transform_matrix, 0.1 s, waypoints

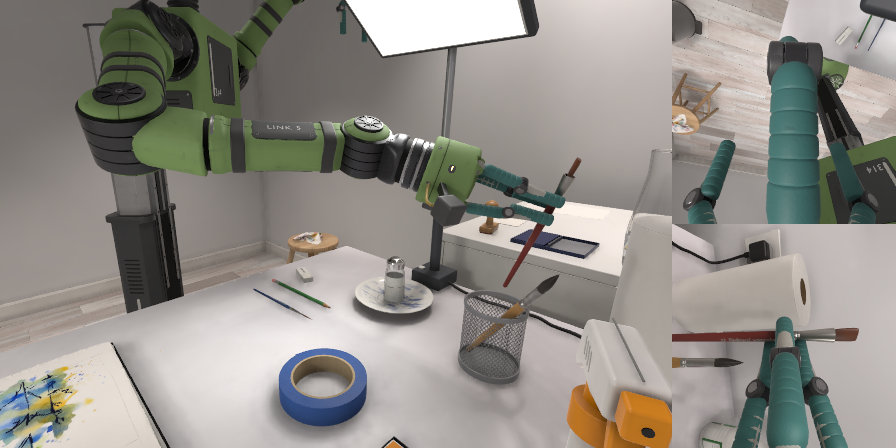R 658 -459 240, 94 -22 -27, 32 24 91, 14. L 455 36 524, 0 0 -100, 0 -100 0, 102. Camera 430 -883 336, -4 96 -27, 100 5 0
right matrix: 0.133 0.324 0.937 0.658 0.946 0.241 -0.218 -0.459 -0.296 0.915 -0.274 0.240; gripper: 0.014
left matrix: 1.000 0.002 0.000 0.455 0.002 -1.000 0.000 0.036 0.000 0.000 -1.000 0.524; gripper: 0.102

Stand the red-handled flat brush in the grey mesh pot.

right matrix: 0.134 0.325 0.936 0.658 0.946 0.239 -0.219 -0.460 -0.295 0.915 -0.275 0.238; gripper: 0.000
